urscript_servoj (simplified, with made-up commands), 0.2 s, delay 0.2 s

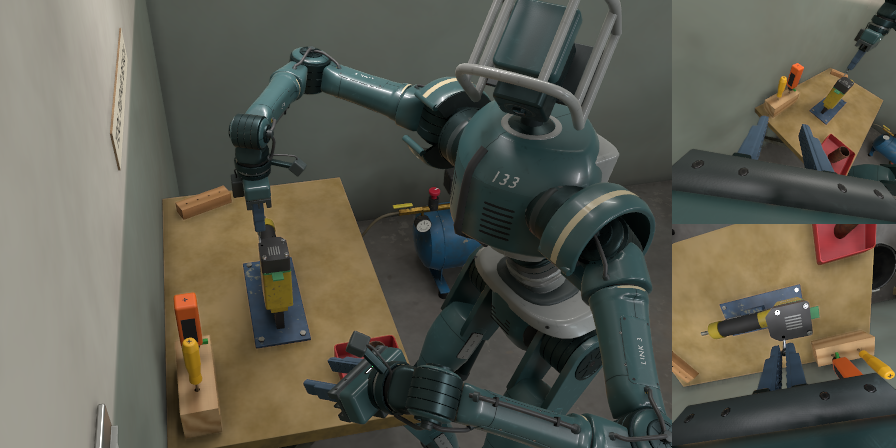R joints 103 57 -97 106 -82 93 -117, 443 -268 280, 0 0 -100, 26 97 0, 8. L joints 50 57 -36 102 108 -61 -38, 517 187 333, 34 -80 -49, -92 -40 1, 44. Torso joints 416. Base. Camera 808 826 1147, -35 -71 -61, -89 45 -1
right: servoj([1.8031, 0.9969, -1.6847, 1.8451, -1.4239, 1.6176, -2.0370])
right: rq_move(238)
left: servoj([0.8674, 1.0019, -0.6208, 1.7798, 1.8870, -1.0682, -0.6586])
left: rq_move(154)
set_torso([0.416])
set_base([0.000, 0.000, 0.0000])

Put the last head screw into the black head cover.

right: servoj([1.8206, 0.9959, -1.7223, 1.8387, -1.4063, 1.6032, -2.0474])
right: rq_move(254)
set_base([0.000, 0.000, 0.0002])
